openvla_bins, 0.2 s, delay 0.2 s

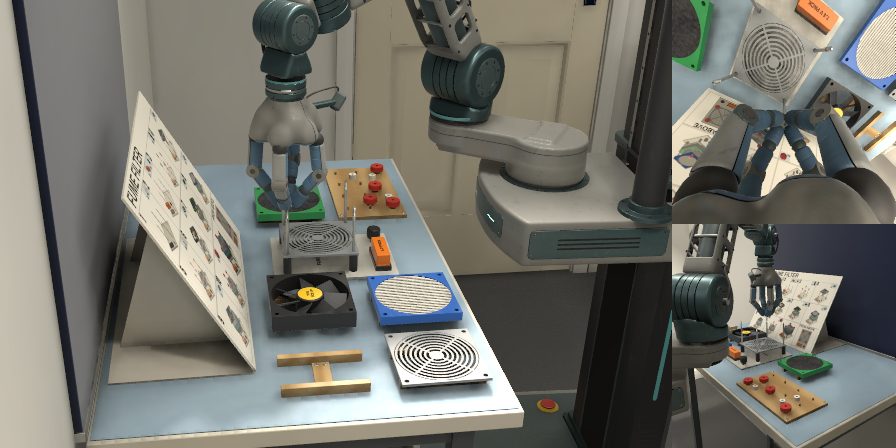R -76 -43 1354, -2 90 44, -14 43 -89, 8, tips 0 -14 157, 14 0 157, 0 13 157, -13 0 157. Base. Camera 696, 1 -90 -44

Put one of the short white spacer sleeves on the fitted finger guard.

128 130 129 128 128 128 0 128 128 128 128 128 128 128 128 128 128 128 128 128 128 128
